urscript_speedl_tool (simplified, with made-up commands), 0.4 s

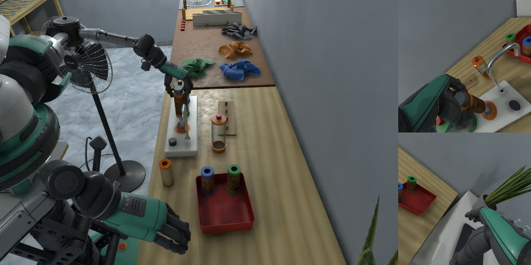R -110 502 270, 0 100 0, 100 0 0, 96, tips 15 -12 123, 21 106 124, 4 106 125, -13 107 122, -28 104 102. L -107 592 898, -1 100 1, -100 -1 2, 36, tips 16 -22 124, 21 -73 125, 4 -74 125, -12 -69 121, -27 -70 110. Base. Camera 806, -3 66 75, 100 4 0

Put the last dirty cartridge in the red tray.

right: speedl(in_tool([0.000, 0.000, 0.000, 0.00, 0.00, 0.00]), a=5)
right: rq_move(0)
right: set_thumb([0.000, 0.000, 0.000])
right: set_index([0.000, 0.000, 0.000])
right: set_middle([0.000, 0.000, 0.000])
right: set_ring([0.000, 0.000, 0.000])
right: set_little([0.000, 0.000, 0.000])
left: speedl(in_tool([-0.001, -0.002, -0.167, 0.00, 0.01, 0.24]), a=5)
left: rq_move(199)
left: set_thumb([0.000, -0.016, -0.008])
left: set_index([-0.001, 0.010, -0.002])
left: set_middle([0.000, 0.003, -0.003])
left: set_ring([0.000, 0.000, 0.000])
left: set_little([0.000, 0.000, 0.000])
set_base([0.000, 0.000, 0.000])
